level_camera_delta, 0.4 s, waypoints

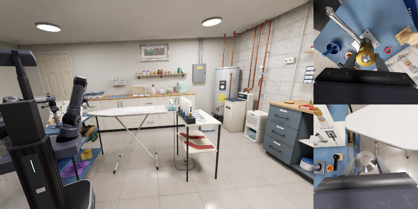R -860 308 1400, -6 86 51, 99 0 11, 57. L -1207 418 1356, 1 100 0, -73 0 68, 51. Base. Camera 543, -1 23 97, 100 5 0

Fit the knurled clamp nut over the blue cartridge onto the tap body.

R500500500500500500495 L500518499500500500494 B500500500
